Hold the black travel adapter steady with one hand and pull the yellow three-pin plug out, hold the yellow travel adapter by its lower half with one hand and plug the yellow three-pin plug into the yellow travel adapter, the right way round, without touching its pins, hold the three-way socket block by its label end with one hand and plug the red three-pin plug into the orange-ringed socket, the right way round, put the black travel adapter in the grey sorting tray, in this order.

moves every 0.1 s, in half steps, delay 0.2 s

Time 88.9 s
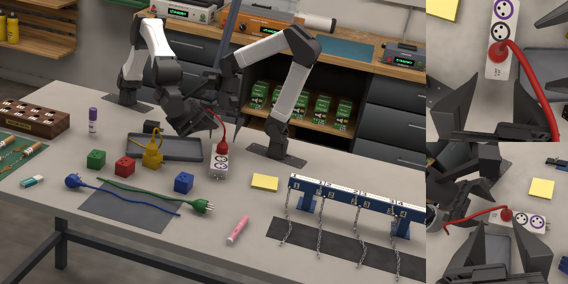C526 R523670630567569527533505406054 L537691643494592462400496507071

R418354613464500498500
R421374610455496502500
R434406580441488506500
R453448542431476512500
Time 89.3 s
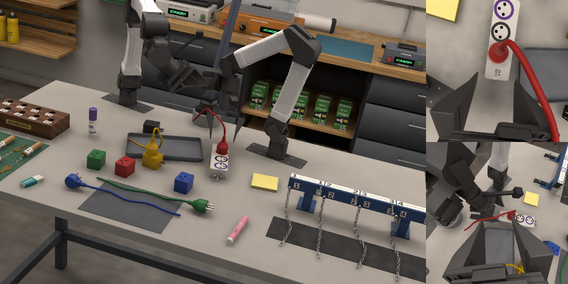C526 R512645643571569513531487406054 L537691643494592462400496507071

R481520497441466521500
R506592458458460529500
R526650443478460531500 L497488508506496504500
R532678438492464532500 L493482509507492506500
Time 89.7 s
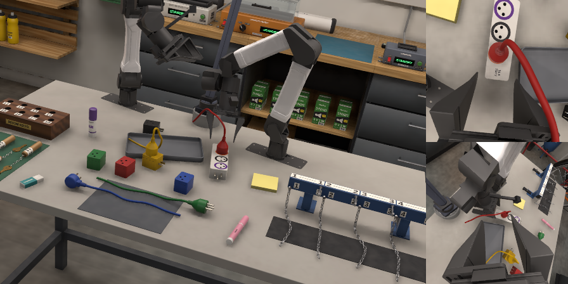C526 R506634651569572500538463415054 L537691643494592462400496507071

R506642428489480524500 L481468517513478516500
R461584414481500517500 L464452527523462529500
R407522401473522509500 L438450542535442541500
R365480393469538504500 L415458556546426552487
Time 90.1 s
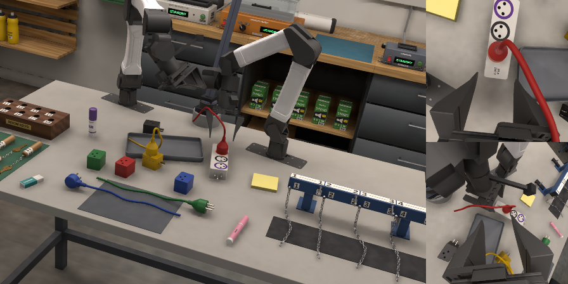C526 R510655643559580508554468422054 L536689643493593464400494504071

R333466391469548504500 L402466561555416557500
R329456406469548504500 L398480566561410556500
R359450430469538504500 L390488569566408557500
R398448455472526506500 L382488570570408557500
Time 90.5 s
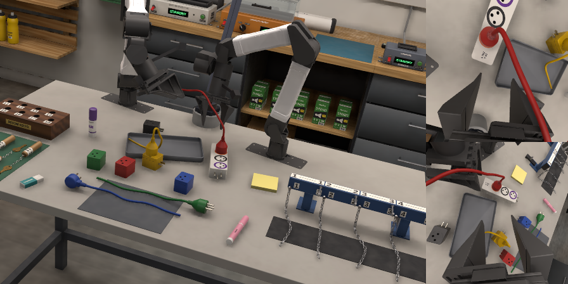C526 R493657629557582492539464415054 L525682649481595476407475474058

R438456472 L371488570575410557500
L361488571579412557500
L350488566583414556500
L343490565585416555500
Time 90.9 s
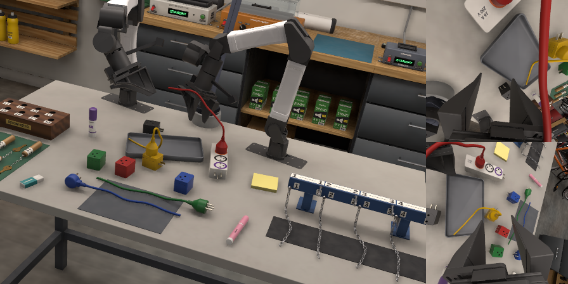C526 R477653622554581477526458413054 L513681655465593491432468434058

L348504561585420551500
L359518556581428546500
L384520545568442536500
L415522534553458527500
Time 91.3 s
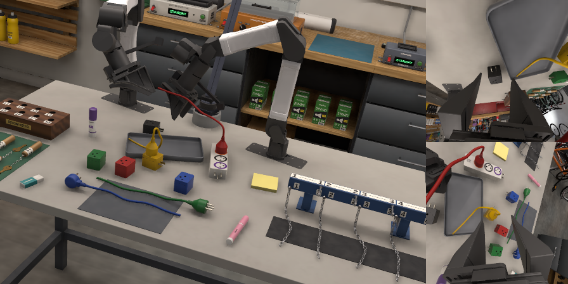C526 R477653622554581477526458413054 L496683662447585504467484407058

hold
hold
hold
hold
